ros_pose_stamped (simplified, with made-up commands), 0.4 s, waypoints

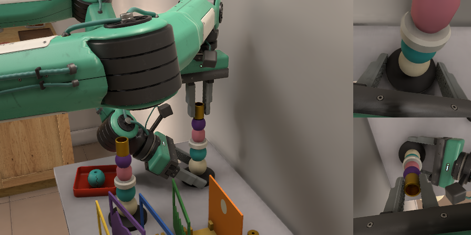R 641 -64 174, -1 0 -100, -100 -5 1, 23. L 637 -63 15, 81 -15 -57, -18 -98 1, 76. Camera 344 -905 590, 25 86 -44, 96 -29 -2
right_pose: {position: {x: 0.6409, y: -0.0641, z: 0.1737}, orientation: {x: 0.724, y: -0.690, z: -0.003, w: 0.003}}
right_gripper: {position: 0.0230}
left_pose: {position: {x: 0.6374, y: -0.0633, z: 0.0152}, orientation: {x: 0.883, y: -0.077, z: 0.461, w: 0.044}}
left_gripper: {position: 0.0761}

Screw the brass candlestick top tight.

right_pose: {position: {x: 0.6415, y: -0.0635, z: 0.1728}, orientation: {x: 0.610, y: -0.792, z: 0.001, w: 0.004}}
right_gripper: {position: 0.0340}
left_pose: {position: {x: 0.6372, y: -0.0633, z: 0.0149}, orientation: {x: 0.882, y: -0.079, z: 0.462, w: 0.040}}
left_gripper: {position: 0.0663}
